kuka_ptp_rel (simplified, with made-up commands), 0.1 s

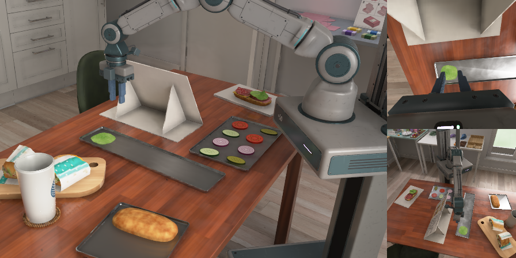R joints 27 62 -2 60 2 59 106, 656 -306 140, 0 1 -100, -71 70 1, 29. Torso joints 557. Base. Camera 700 1059 717, -20 -87 -45, -98 20 5

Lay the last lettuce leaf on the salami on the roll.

PTP_REL {A1 -0.60, A2 3.20, A3 -0.17, A4 -3.05, A5 0.21, A6 -0.15, A7 0.48}
